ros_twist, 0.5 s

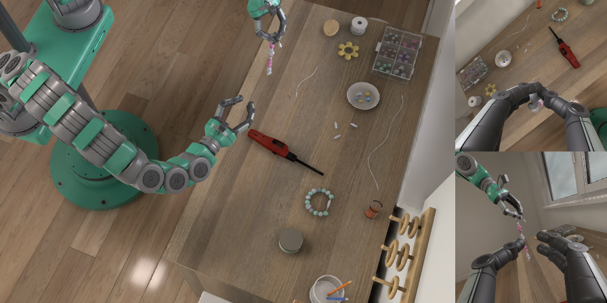R 757 -53 241, 32 95 4, 92 -30 -24, 18, tips 0 -18 145, 12 17 146, -12 16 146. L 791 179 283, 48 -17 -86, -68 -69 -25, 1, tips 0 18 146, 12 9 140, -12 -8 147. Camera 982 -730 1420, -17 40 -90, 95 31 -4

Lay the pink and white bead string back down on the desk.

right_twist: {linear: {x: -0.049, y: -0.157, z: 0.000}, angular: {x: -0.03, y: 0.01, z: -0.06}}
right_gripper: {position: 0.018}
right_thumb: {thumb_x: 0.000, thumb_y: 0.000, thumb_z: 0.000}
right_index: {index_x: 0.000, index_y: 0.000, index_z: 0.000}
right_middle: {middle_x: 0.000, middle_y: 0.000, middle_z: 0.000}
left_twist: {linear: {x: 0.020, y: -0.079, z: -0.113}, angular: {x: -0.15, y: -0.24, z: 0.44}}
left_gripper: {position: 0.000}
left_thumb: {thumb_x: 0.000, thumb_y: 0.000, thumb_z: 0.000}
left_index: {index_x: 0.000, index_y: 0.000, index_z: 0.000}
left_middle: {middle_x: 0.000, middle_y: 0.000, middle_z: 0.000}
